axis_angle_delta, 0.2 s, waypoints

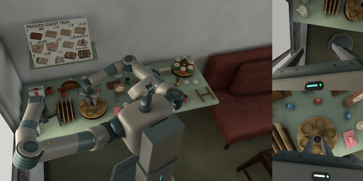R 554 128 79, 13 -13 -98, -71 -71 0, 33. L 345 495 290, 0 0 -100, 0 -100 0, 128. Base. Camera -576 509 1558, 54 -38 -75, -54 -84 4

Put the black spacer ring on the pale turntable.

right position: -0.1 0.0 -0.4; rotation: -0.59 0.80 -0.08 0.1; gripper: 2.3
left position: 0.0 0.0 0.0; rotation: 0.61 -0.74 0.28 0.1
base: 0.0 0.0 0.0
